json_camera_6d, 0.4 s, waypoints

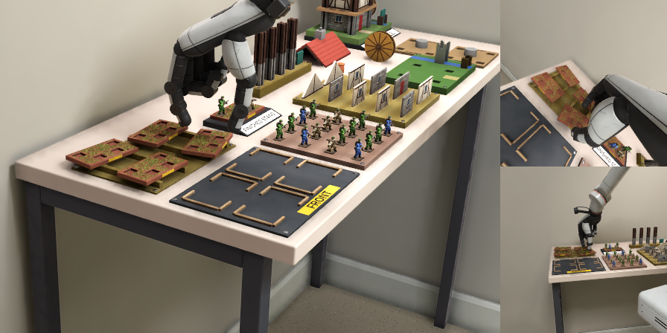R -63 -75 1284, -4 92 40, -97 -14 21, 36, tips 21 27 177, 21 106 178, 9 62 106, -14 57 94, -31 56 85. Camera 501, 5 -92 -40
{"arm": {"position": [-0.063, -0.075, 1.284], "rotation": [-0.249, 0.375, -0.893, -0.968, -0.135, 0.213], "gripper": 0.036, "thumb": [0.021, 0.027, 0.177], "index": [0.021, 0.106, 0.178], "middle": [0.009, 0.062, 0.106], "ring": [-0.014, 0.057, 0.094], "little": [-0.031, 0.056, 0.085]}}

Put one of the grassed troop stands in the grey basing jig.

{"arm": {"position": [-0.065, -0.042, 1.303], "rotation": [-0.249, 0.376, -0.893, -0.968, -0.134, 0.213], "gripper": 0.036, "thumb": [0.021, 0.027, 0.177], "index": [0.021, 0.106, 0.178], "middle": [0.009, 0.062, 0.106], "ring": [-0.014, 0.057, 0.094], "little": [-0.030, 0.056, 0.085]}}
